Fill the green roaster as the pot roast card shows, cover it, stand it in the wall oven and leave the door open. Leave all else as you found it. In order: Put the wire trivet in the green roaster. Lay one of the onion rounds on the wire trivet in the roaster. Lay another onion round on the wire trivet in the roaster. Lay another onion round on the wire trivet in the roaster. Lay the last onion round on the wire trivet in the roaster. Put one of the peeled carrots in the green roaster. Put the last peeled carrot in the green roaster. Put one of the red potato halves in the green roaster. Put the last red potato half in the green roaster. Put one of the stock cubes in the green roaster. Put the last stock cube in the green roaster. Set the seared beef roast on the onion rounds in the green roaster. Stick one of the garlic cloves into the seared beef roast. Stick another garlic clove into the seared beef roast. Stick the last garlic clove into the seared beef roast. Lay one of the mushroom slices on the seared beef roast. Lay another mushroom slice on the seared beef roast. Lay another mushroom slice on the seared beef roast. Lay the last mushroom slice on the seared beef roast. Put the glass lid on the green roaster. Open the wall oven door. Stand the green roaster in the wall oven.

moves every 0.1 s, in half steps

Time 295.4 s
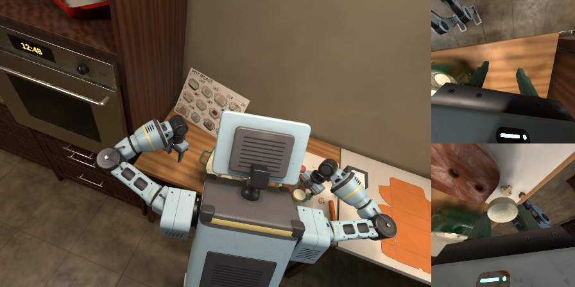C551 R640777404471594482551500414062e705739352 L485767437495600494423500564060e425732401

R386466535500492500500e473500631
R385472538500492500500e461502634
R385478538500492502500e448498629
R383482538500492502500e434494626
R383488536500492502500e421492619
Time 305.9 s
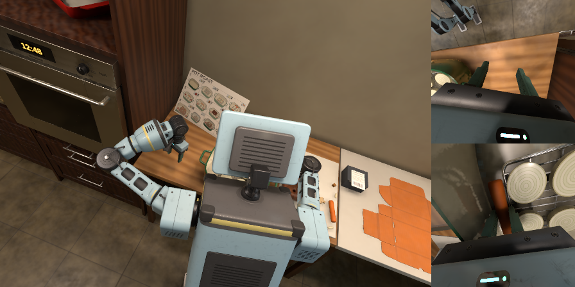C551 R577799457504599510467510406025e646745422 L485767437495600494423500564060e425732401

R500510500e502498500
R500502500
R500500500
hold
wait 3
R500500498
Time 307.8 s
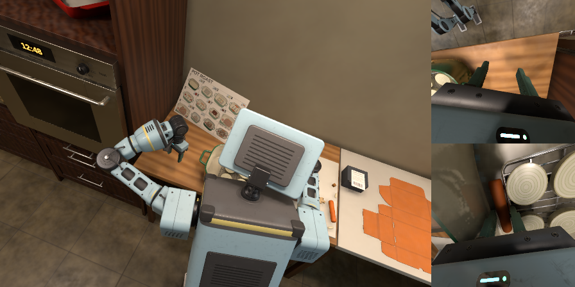C551 R577801457504599510467510406030e646744422 L485767437495600494423500564060e425732401

hold
hold
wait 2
R500484500
R500462500
R500430500
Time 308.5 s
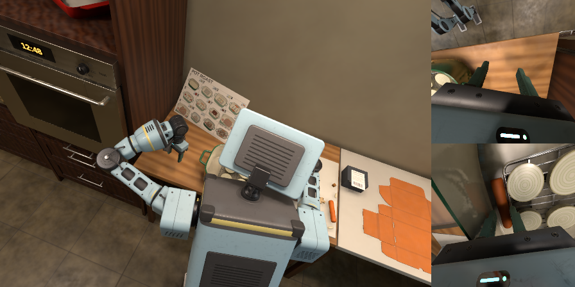C551 R577795457504599510467510406030e646743423 L485767437495600494423500564060e425732401

R502402499
R504382498500502500500e499436498
R514384496500504500517e502432495
R550412488498514501500
R588448480495526502500
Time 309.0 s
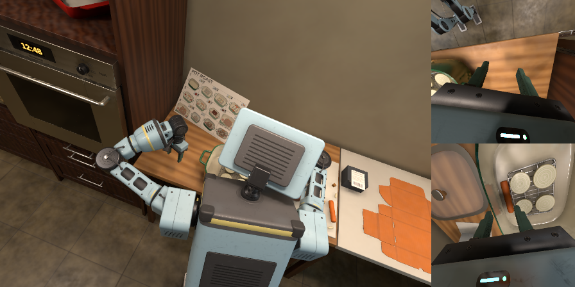C551 R584769455504600509460510409047e649728421 L485767437495600494423500564060e425732401

R613482473493534503500e598480454
R621502471495538502500e603480442
R622510469495538502500
R620514465492538501500
R620514463492538501500
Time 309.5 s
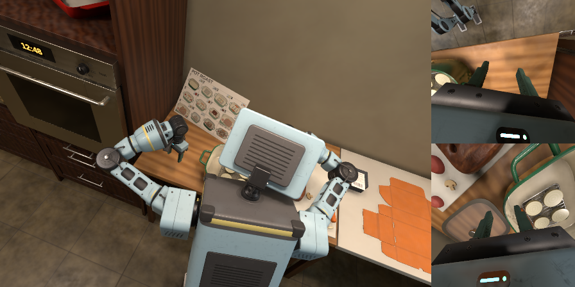C551 R616769447503600502431503428047e675727406 L485767437495600494423500564060e425732401

R620516459492536501500
R617518453494536501500e577512413
R614518451494538501500e567512410
R611520445493538499500e559516407
R610522441493536499500e551516404
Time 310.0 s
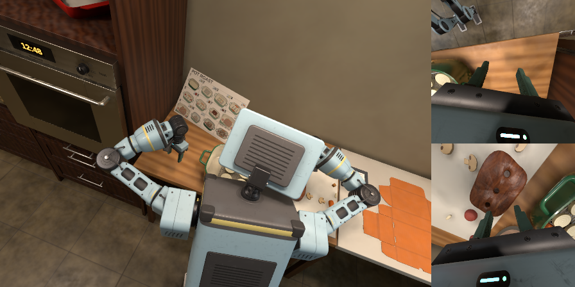C551 R647774433502600495410499456047e695732382 L485767437495600494423500564060e425732401

R608522438493536499500e547514395
R605524432493536499500
R602524430493536499500
R599526427492534497500
R596526426492534497500
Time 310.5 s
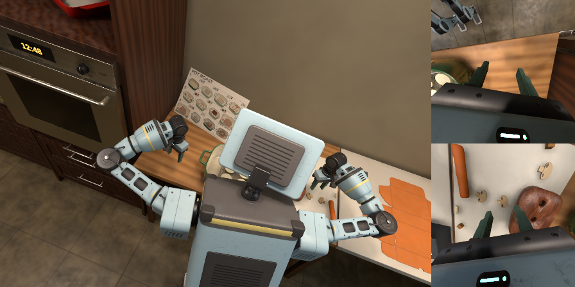C551 R674781415500599489401499487047e704736354 L485767437495600494423500564060e425732401

R595528424492534497500
R593526425492532497500
R584524433493530499500
R563518450495522498500
R539512469497514499500
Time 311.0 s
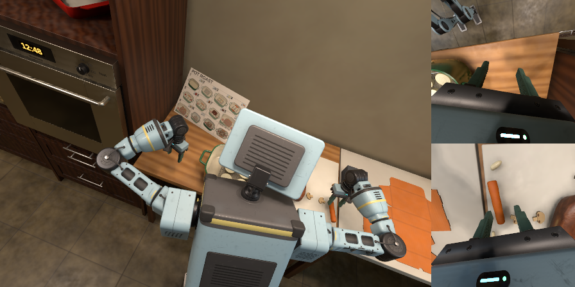C551 R695787398498599483401500513047e704738332 L485767437495600494423500564060e425732401

R518504485499506498500
R505500498499502498500
hold
hold
R502512499500500500497
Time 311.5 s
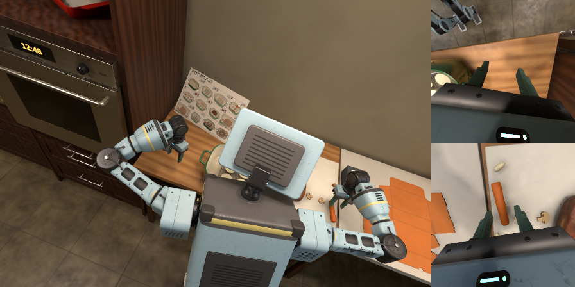C551 R697788397498599483401500515047e704738330 L485767437495600494423500564060e425732401

R504528498
R505548498
R506560499500502500497
R506552499
R504536498500500500497
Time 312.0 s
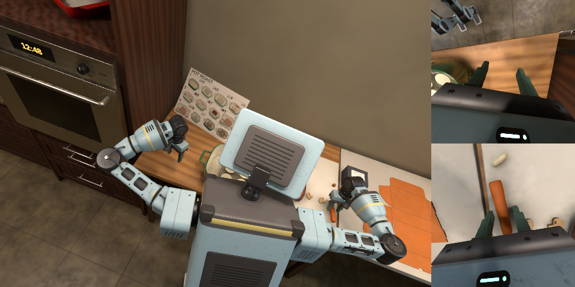C551 R698799397498598483401500516041e704738330 L485767437495600494423500564060e425732401

R502518499
R502506499501500502497
hold
R500498500500500500497
hold
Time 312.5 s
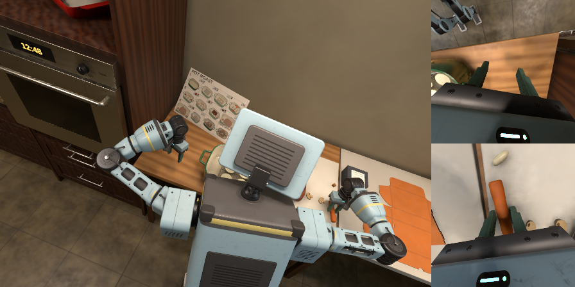C551 R698801396497598483401500516032e704738329 L485767437495600494423500564060e425732401

R500500500500500500497
hold
R500500500500500500497
hold
R500500500500500500497
hold
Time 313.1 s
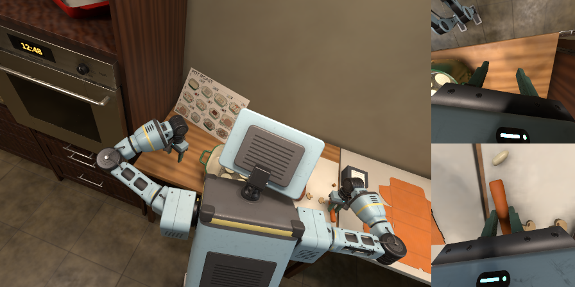C551 R698801397497599483401500516025e704738330 L485767437495600494423500564060e425732401

hold
hold
R500484500
R496462502
R486432502500496500500
R469410503498490501500
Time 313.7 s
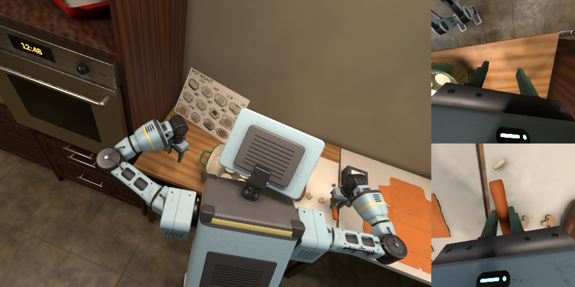C551 R696791397497598483401500514025e704738329 L485767437495600494423500564060e425732401

R441408509498482501500
R414420515499476503500
R396444517497470503500
R382466516497466503500
R377478519498464505500e500492588
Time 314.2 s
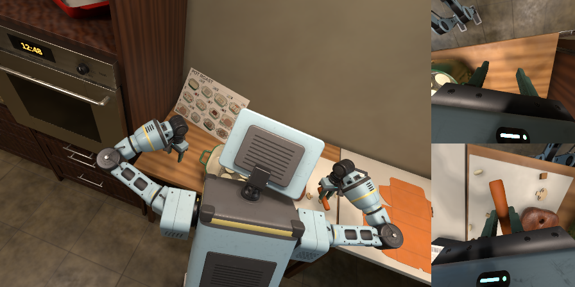C551 R674775400500598481400498492025e705737341 L485767437495600494423500564060e425732401

R375484519496462506500e494486597 Le497496499
R375486519496464506500e486484610
R372490518496464506500e477484618
R372492518496464506500e461482627
R372494518498464505500e450482628
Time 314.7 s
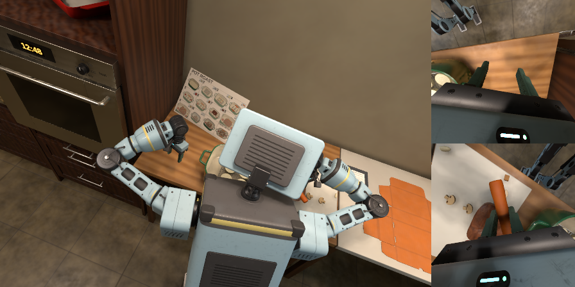C551 R638771405503598479410493456025e700733371 L485767437495600494423500564060e426733401

R372498518498462505500e437482627
R372502518496462506500
R372504518494464507500
R372506518494464507500
R372508518496464506500
